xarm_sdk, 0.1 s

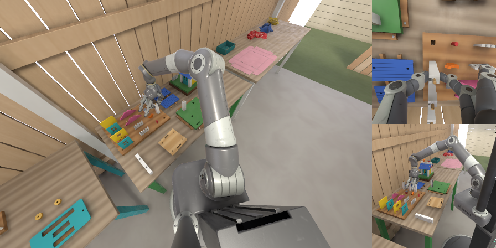R 653 240 114, -4 6 -100, -56 83 7, 17, tips 0 -21 175, 30 111 168, 0 19 176, -30 114 165. Base. Camera 8 143 813, 53 -11 -84, -20 -98 0
arm.set_servo_cartesian([653.4, 240.2, 114.0, 176.1, 0.0, -145.8])
arm.set_gripper_position(92)
arm.move_thumb(0.0, -21.3, 174.5)
arm.move_index(30.3, 111.2, 168.1)
arm.move_middle(0.0, 18.6, 176.3)
arm.move_ring(-30.3, 114.2, 165.3)
base.move(0.0, 0.0, 0.0)

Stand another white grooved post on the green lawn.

arm.set_servo_cartesian([653.4, 240.3, 120.8, 176.1, 0.0, -145.8])
arm.set_gripper_position(10)
arm.move_thumb(0.0, 4.8, 162.3)
arm.move_index(30.3, 109.8, 169.1)
arm.move_middle(0.0, -19.6, 155.7)
arm.move_ring(-30.3, 106.2, 170.3)
